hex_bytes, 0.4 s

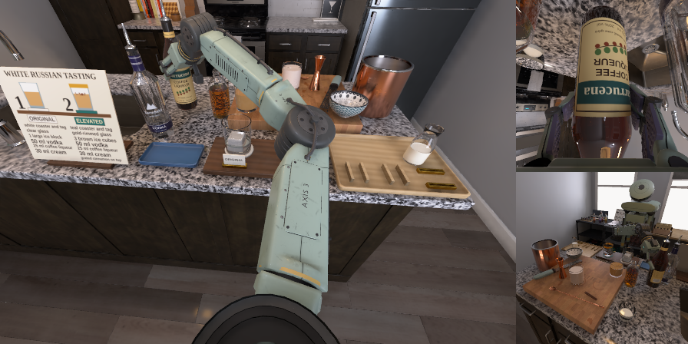R -272 249 742, -54 55 64, -76 0 -65, 77. Base. Head 5 45. Camera 428, 0 71 71, 100 0 0

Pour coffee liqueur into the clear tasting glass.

92F9364008017FF81676C800800800800800
